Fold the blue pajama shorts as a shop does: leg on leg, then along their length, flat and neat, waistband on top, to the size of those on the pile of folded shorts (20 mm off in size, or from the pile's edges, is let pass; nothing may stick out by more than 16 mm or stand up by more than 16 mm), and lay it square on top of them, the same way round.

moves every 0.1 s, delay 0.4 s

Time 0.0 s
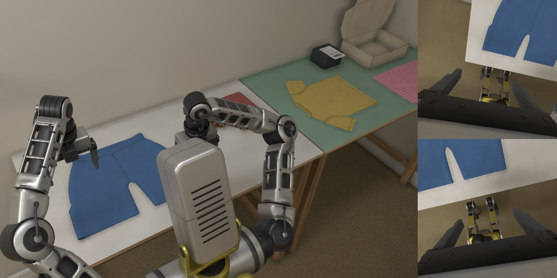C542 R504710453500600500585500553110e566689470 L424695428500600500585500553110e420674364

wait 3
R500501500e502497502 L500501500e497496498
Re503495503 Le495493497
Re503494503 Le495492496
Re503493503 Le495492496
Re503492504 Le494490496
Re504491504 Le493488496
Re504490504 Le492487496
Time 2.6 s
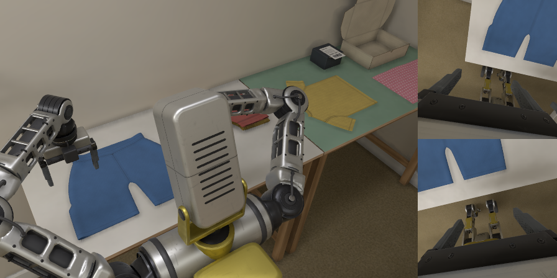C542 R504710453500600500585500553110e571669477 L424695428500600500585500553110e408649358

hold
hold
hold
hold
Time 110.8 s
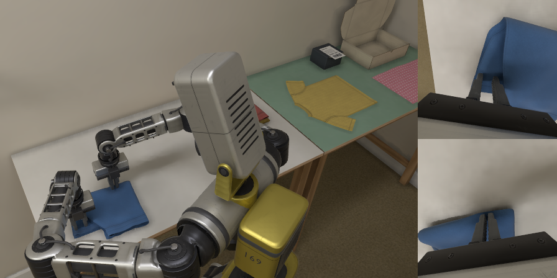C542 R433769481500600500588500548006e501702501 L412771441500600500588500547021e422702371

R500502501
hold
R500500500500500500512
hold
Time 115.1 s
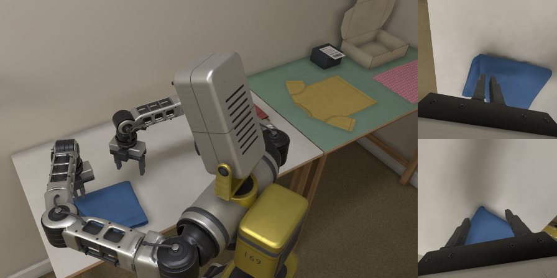C542 R448753487500600500594500467076e515694514 L410758460501600500588500548010e427697390

R506500502499515502497 L500503507500500500495
R505501503499515502500 L499504506
R505501502498515501500 L500504506
R504500502498515501500 L500504506
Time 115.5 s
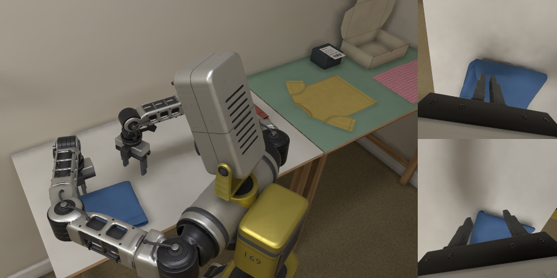C542 R451753488498600497583500445068e519695517 L410759464500600499588500548014e429698395

R504500502498515501495 L500505505
R504500502498515501500 L500505504
R503500501499513501500 L501505503
R501500501500508501500 L501503502
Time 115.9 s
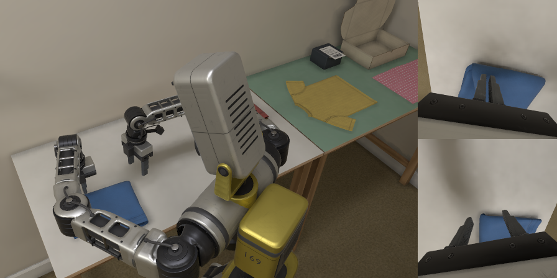C542 R454753489495600496568500427065e523695520 L410760467500600499588500548007e431699398

hold
hold
L499503501501500500500
L498507502
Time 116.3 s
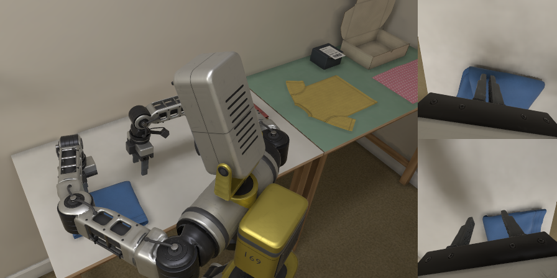C542 R455753490493600494552499415060e526696521 L410762469500600499588500548007e432700401

L498509502
L499510502
L500509501
L500508500
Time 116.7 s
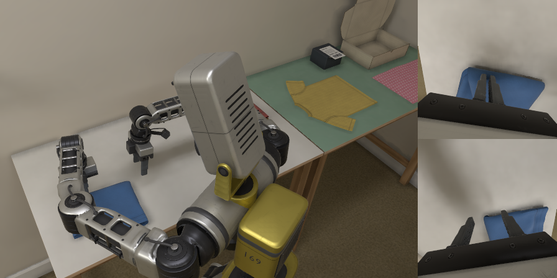C542 R455753490492600495548500412060e526696521 L410763469500600500588500548007e432700401

L500505500
hold
hold
hold
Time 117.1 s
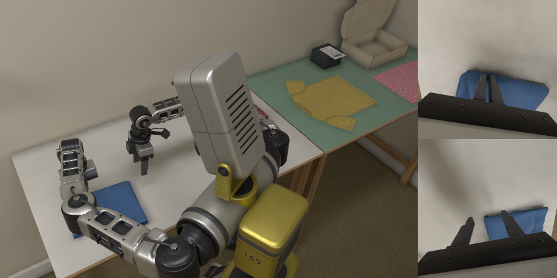C542 R455753490492600495548500412060e526696521 L409767470500600500588500548007e434702402

L500502500
L500503500
L500503500
L500503500
L500504500
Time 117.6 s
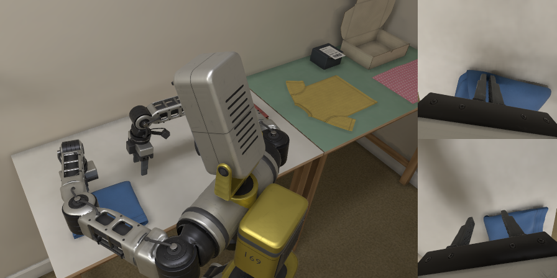C542 R455753490492600495548500412060e526696521 L409769470500600500588500548007e434703403

L500504500
L500504500
L500504500500500500511
L500503500
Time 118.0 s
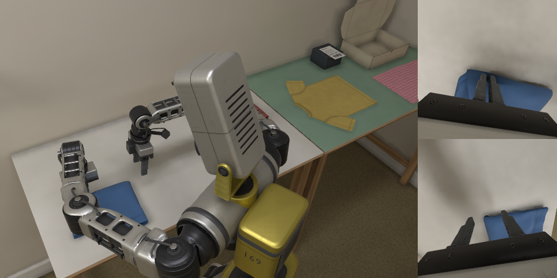C542 R455753490492600495548500412060e526696521 L409769470500600500588500548007e434703403

hold
L500501499
L500499499500500500513
hold
L500502501500500500512
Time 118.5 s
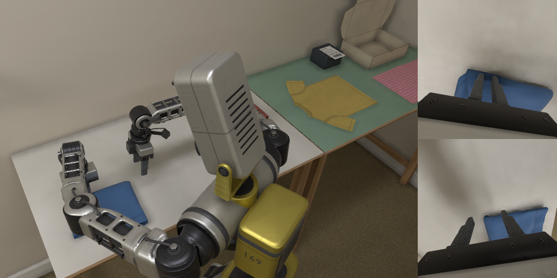C542 R455753490492600495548500412060e526696521 L409770470500600501588500548017e434704403

hold
L500503500500500500512
hold
L500503500500500500512
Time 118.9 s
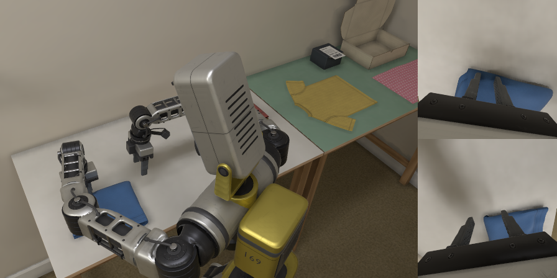C542 R455753490492600495548500412060e526696521 L409769470500600500588500548030e434703402

hold
L501503500500500500512
hold
L501503500500500500513
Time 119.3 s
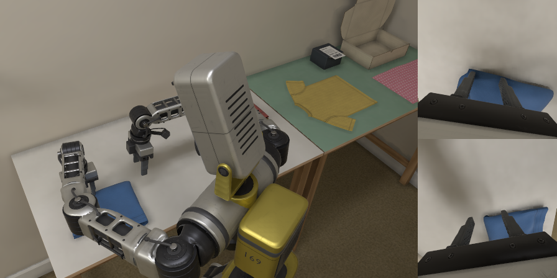C542 R455753490492600495548500412060e526696521 L409770470500600500588500548054e434704403

L501504500
hold
hold
hold
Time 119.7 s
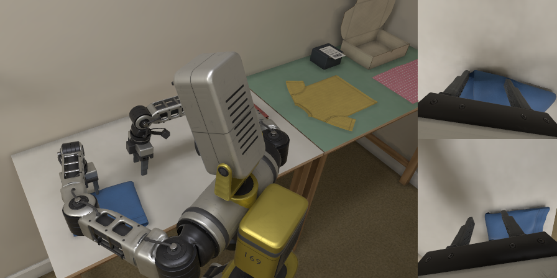C542 R455753490492600495548500412060e526696521 L409770470500600501588500548077e434704403

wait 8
L500495500499502500500
L500489501499504501500
L500486501499505501500
L500485500499505500503
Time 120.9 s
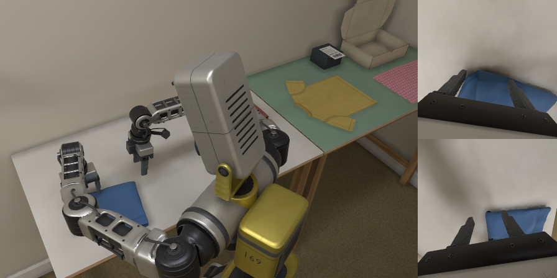C542 R455753490492600495548500412060e526696521 L409770470500600501588499548090e434704402

L500487500500506500503
L500490499500508500492
L498492498500512500500
L498493498500515500491
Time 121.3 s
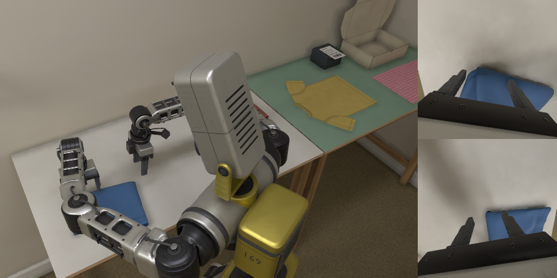C542 R455753490492600495548500412060e526696521 L409765470500600500590500543093e434702403

L497494496500516500500
L495494494500517500497
L494494493500517500500
L494495493500517500496
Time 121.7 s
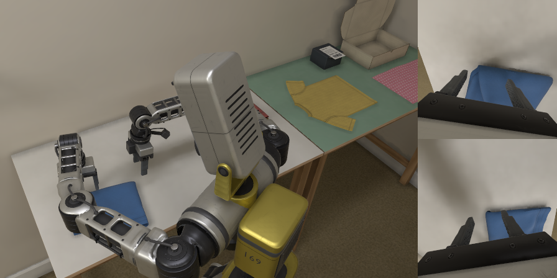C542 R455753490492600495548500412060e526696521 L409761469500600500596500528083e433700402

L494496493500517500500
L494496493499517500497
L495497493499517500500e497494496
L495498493500517500500
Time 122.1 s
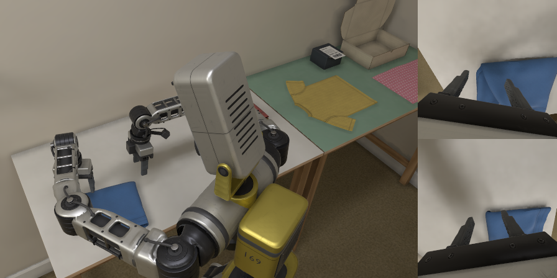C542 R455753490492600495548500412060e526696521 L407758467500600500600500503076e431699399

L496499495500517500500
L497500496500517500495
L498500497500517500500
L498500497500517500500
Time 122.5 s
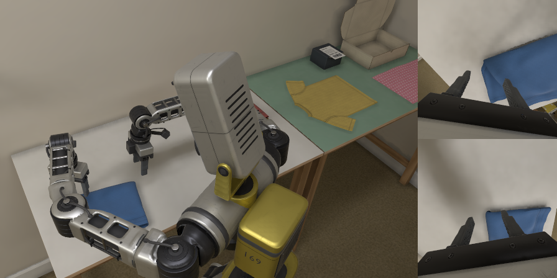C542 R455753490492600495548500412060e526696521 L405757464500600499598500480073e430697397

L499500497500517500500
L499500497500517500496
L499500498500517500500
L499501498500517500500
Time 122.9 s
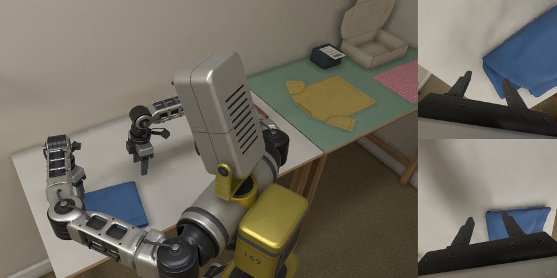C542 R455753490492600495548500412060e526696521 L403757462500600500588500452068e429697395

L499501498500517500500
L499500498500516500497
L500500498500516500500
L500500499500515500500
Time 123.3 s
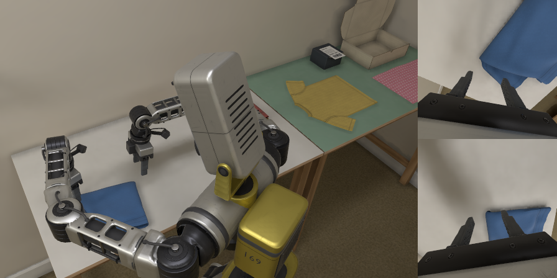C542 R455753490492600495548500412060e526696521 L403757461500600500572500430064e428697393

L500500500500509500500
hold
hold
R497502496500501500500 L503500501500500499500
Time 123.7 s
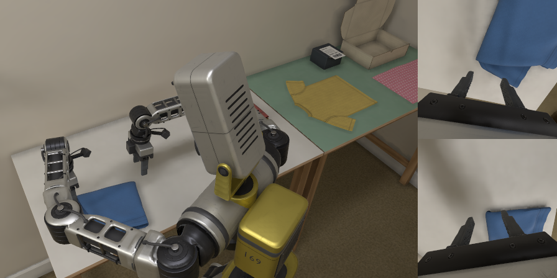C542 R455753490492600495548500412060e526696521 L403757460500600500552500415061e428697392

R494503491499502500503 L507501503501501498503
R492505488499502500500 L509502504501502497500e501500501
R491506487500503501494 L510503505501502497493e501499502
R491508486500503501500 L510504506501503497500
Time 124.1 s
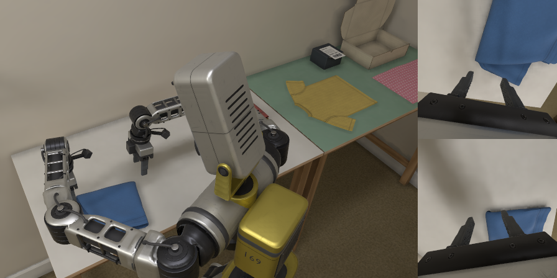C542 R455753490492600495548500412060e526696521 L403757460500600500547500412061e427698392

R491508486500503501500 L510505505502504496500
R491508488500504501500 L510506504502504496500
R492510489500504501497 L509507503502503496497
R493511492500504501507 L507507504502503496500
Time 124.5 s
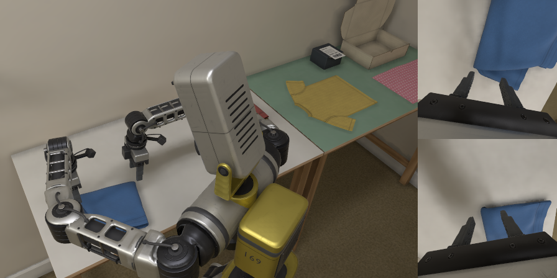C542 R452755485491599495545499410057e522697519 L407758462504600501545500411057e428698393

R494511494500503501500 L505508503501503497500
R496511497 L504509502
R497511498 L503509501
R497510499 L502510500
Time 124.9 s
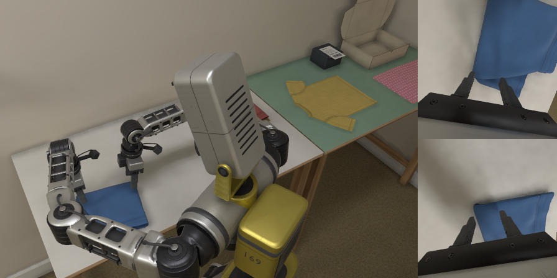C542 R448759479489599495540500408054e518699516 L411761464510599504540500408054e428700393

R498510499 L501510500
R499509500 L501509500
R499507501 L500507500
L500504500
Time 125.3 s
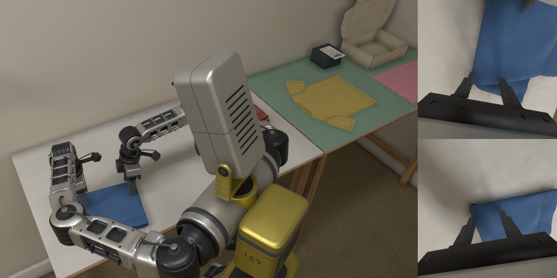C542 R446764478489599495538500407054e516702514 L412764465512599504538500407054e429702394

R500501500
hold
hold
hold
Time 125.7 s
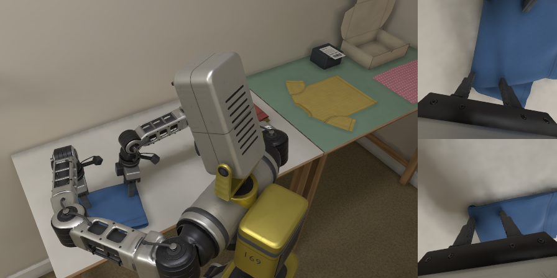C542 R446768478489599495538500407054e515704514 L413768465512599504538499407054e429704395

hold
hold
hold
R500499500
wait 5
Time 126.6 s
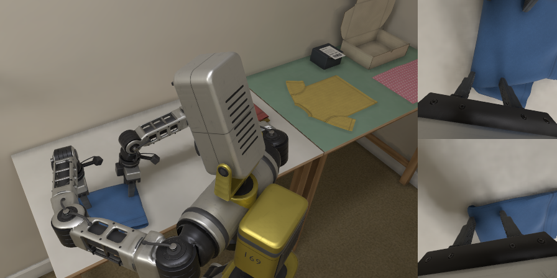C542 R446768478488599495538500407054e515704514 L413768465512599504538500407054e430704395

hold
L500501500
R500502499 L500503500
R500504499 L501505500
R500505500 L501505500
R499505500 L501506501
R499506499 L501507501
R500506499 L501507500500500499500
R500505500 L501508500
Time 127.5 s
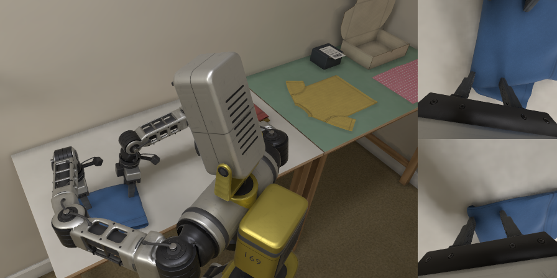C542 R446768478488599495538500407054e515704514 L413769465512599504538500407054e430705395

L501507500
hold
hold
hold
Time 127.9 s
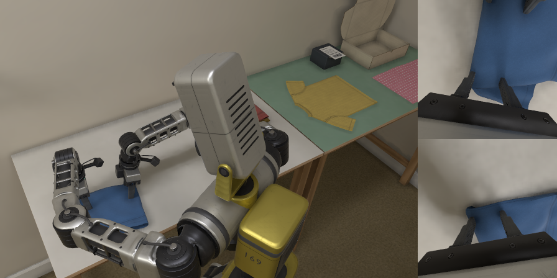C542 R445770478488599496538500407054e515705513 L413770465511599505538500407053e430706395

R500504500499500500496 L501506499499500499497
R500504499
R501504498499500499496 L501507498499500499495
R501504497 L502506497
R501504497499500499496 L502506496499500500496
R502505497 L502506495
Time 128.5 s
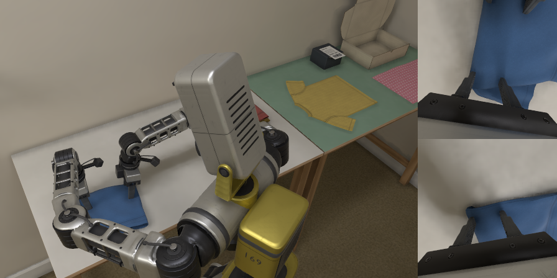C542 R445770478488599496538501407054e515705513 L413770465512599505538501408052e430706395

R502505496499500500495 L502507496498500499495
L502507496
R502505497499500499496 L502507496499500499496
R502506497 L501507495
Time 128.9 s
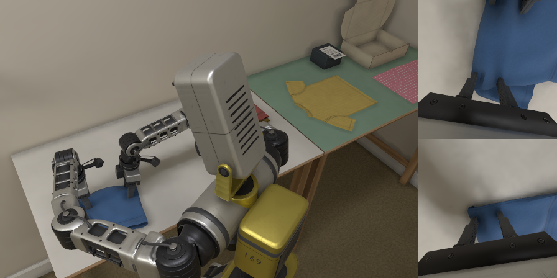C542 R445770477488599496537500407043e515705513 L413770465512599506538501408043e429706393

R501506496500500499495 L501507495498500499495
R502506496 L502507495498500499500
R502506496499500499495 L502507496499500499495
L501507496
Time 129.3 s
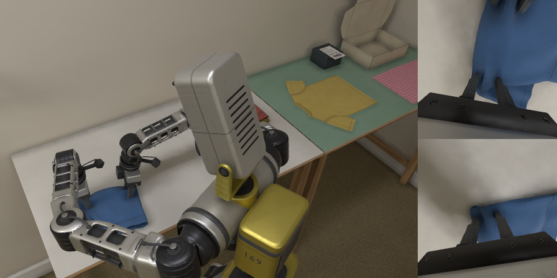C542 R446770476487599495537500407036e515705513 L414770464511599506538501408036e429706392

R502506497499500499495 L501507495498500499495
R502506496 L502507495
R502506496499500499495 L502507495498500499495
R503506496 L501507495
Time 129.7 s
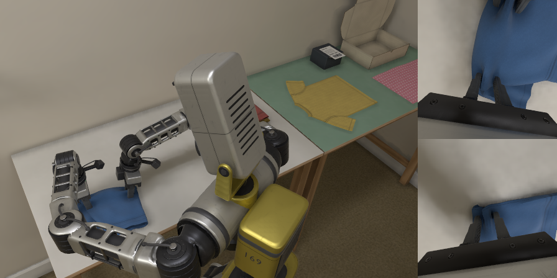C542 R446770475487599496537501407028e515705513 L414770463511599506538501407028e428706391

R503506497499500499495 L501508495499500499494
R502506497 L501507495
R502506497499500498493 L501507495498500500493
hold
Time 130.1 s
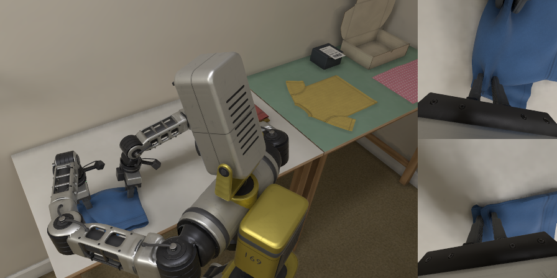C542 R446770475487599496537501407020e515705513 L414770462512599506538501407020e428706390

R502506498499500499494 L501508497498500499494
R502506499499500499494 L500508497498500499494
R501506499499500499495 L500507497498500499495
R501506499500500499495 L500507497499500500495
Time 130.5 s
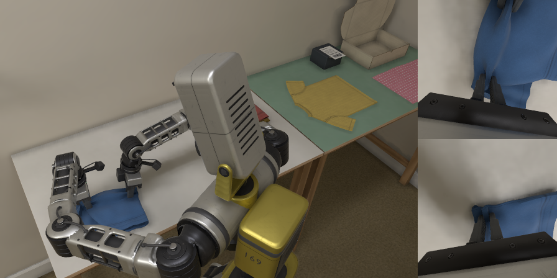C542 R447770474487599496537501407012e515705513 L415770461512599506538501407012e427706389

R501506499500500499495 L500507498499500500495
hold
hold
hold
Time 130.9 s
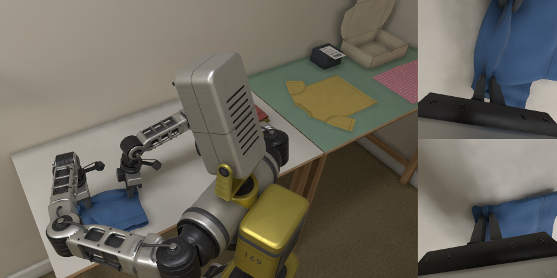C542 R447770474487599495537500407010e515705513 L415770461512599506538501407010e427706389

R501506500499500499515 L500507498498500499514
R501506501499500499506 L500507499498500499506
R500505503500500499497 L499506501499500500500
R499505504 L499506502499500500505
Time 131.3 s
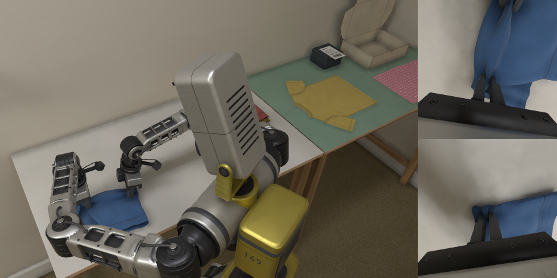C542 R447770474487599496537501407010e515705513 L415770461512599506538501407010e427706389

R499505505500500499507 L499506503499500500511
R499505505 L498506503
R499505505500501499507 L498506503499500500507
R499505506 L499506504
